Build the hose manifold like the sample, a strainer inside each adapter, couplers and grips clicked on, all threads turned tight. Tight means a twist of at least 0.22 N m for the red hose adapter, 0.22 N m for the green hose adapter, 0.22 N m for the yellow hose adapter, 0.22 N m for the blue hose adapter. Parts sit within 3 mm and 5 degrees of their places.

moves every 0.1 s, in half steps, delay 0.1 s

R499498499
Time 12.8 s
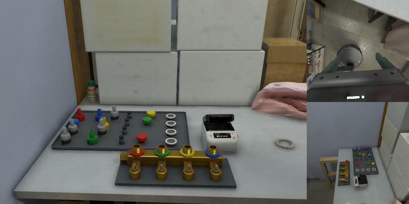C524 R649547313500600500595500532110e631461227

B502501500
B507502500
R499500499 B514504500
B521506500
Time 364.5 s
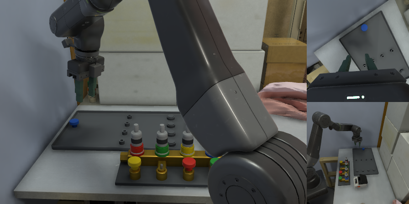C524 R443584451484598508548500588044e494480377

R453530559503472506500
R455532556503470506500
R457538554503470506500
R458544550501470506500
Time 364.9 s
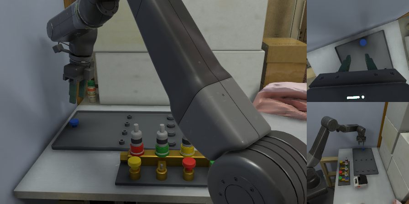C524 R433591464479598506527500596044e487493388

R468548538501476506500
R483546521501482504500
R495532507501490504500
R500514500
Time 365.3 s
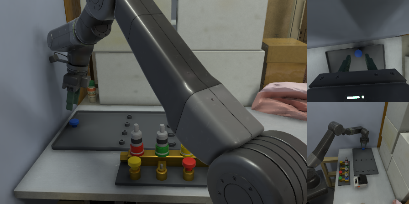C524 R425601472475597501508501600044e481506397

hold
hold
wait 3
R502496500
hold
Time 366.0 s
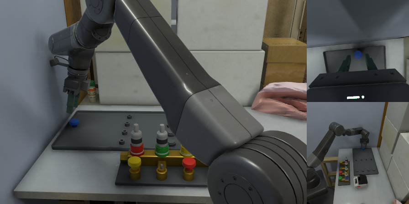C524 R425603473474597501507500600044e481507398

hold
hold
R504520497
R504542497
R502552498
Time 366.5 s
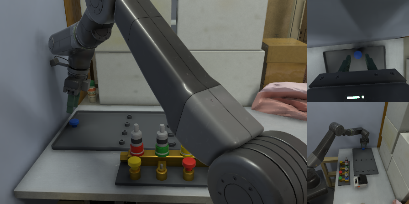C524 R425605473474597502507500600044e481507398

R502550498
R502538498
R502526498
R502510500
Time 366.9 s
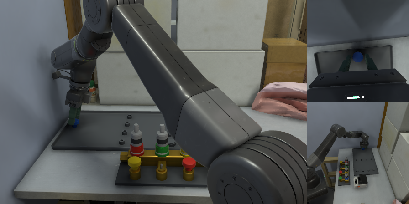C524 R425616472474597501507501600044e479512400

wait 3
R502498500500500500460
R502498498500500500460
R502498498500500500460
hold
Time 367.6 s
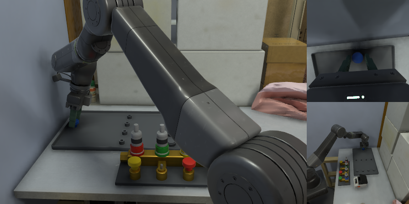C524 R425617473474597501507500600044e478513401

R502498500502500500460
hold
R502484500
R502456500
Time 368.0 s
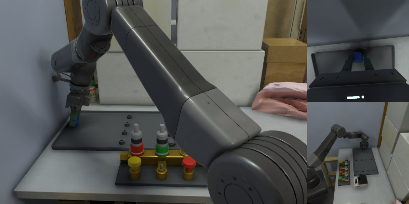C524 R425617473474597502507500600031e478513400

R502426498
R505408495
R516402485498502500500
R528404475498504500500
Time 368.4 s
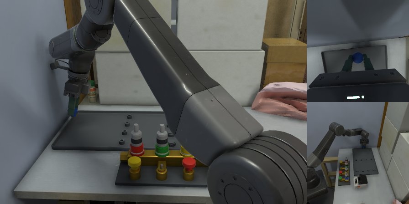C524 R426603472474597502507499600031e481506397

R544420460500504500500
R559444443500504500500
R569466431500506500500
R573480429
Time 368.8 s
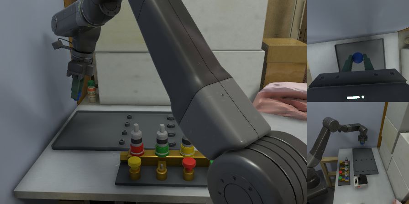C524 R434586464474596503510500599031e490490388

R575486426500504498500
R575488426500506498500
R575488426
R575488428498504500500
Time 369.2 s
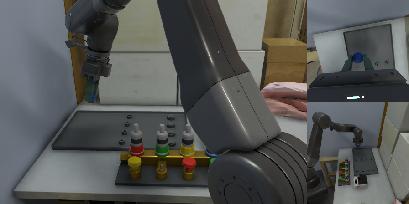C524 R450583448474597504514499599031e501476375

R577488428498506500500
R577486426
R575486426500504498500
R573488427500506498500
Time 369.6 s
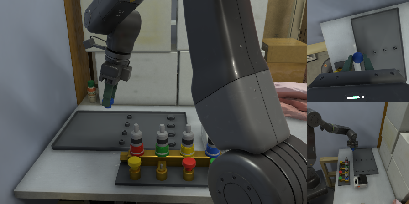C524 R467581432474596505518500598031e513467362

R575488426
R575490426500504500500
R575496428500506500500
R573508429
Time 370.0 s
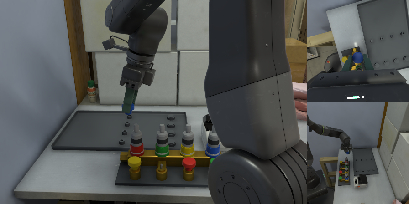C524 R483578416475597506521499598031e525461347

R570526433498504498500
R563548439498506498500
R548568451
R533582468500504500500
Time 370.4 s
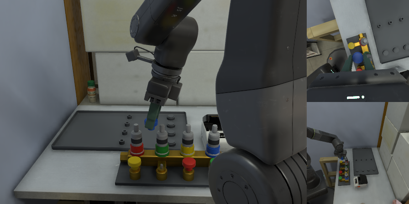C524 R498584401475597506525500597031e532459338

R519582482500504500500
R509564492
R502540498500502500500
R500516500
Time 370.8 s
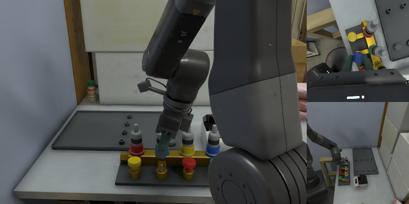C524 R503601396475597507527500596031e525461350

hold
hold
hold
hold
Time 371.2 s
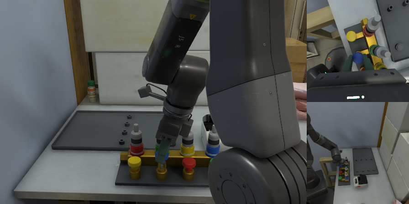C524 R503603397475597507528500596031e524462352

hold
R498500500
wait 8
R500506500
R502512500
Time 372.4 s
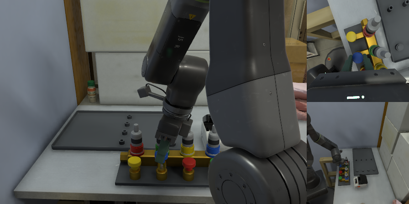C524 R503603397475597507528500596031e524462353

R502514500
R502512500
R500512500
R500510498
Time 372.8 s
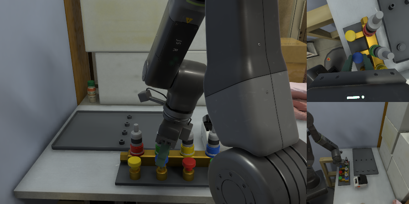C524 R503606397475597507528500596031e522463356

R500506498
hold
hold
R500502500
R500506500
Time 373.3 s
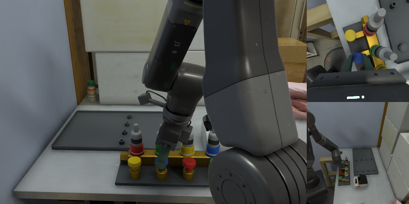C524 R503607397475597507528500596031e521464358

R500510500
R500512500
R498518500
R498524500
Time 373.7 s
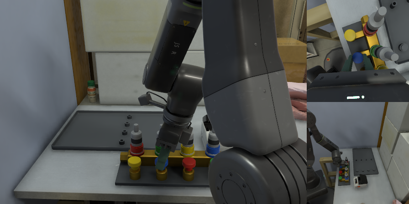C524 R503608397475596507528500596031e520464359

R496530501
R496536501
R496536501
hold
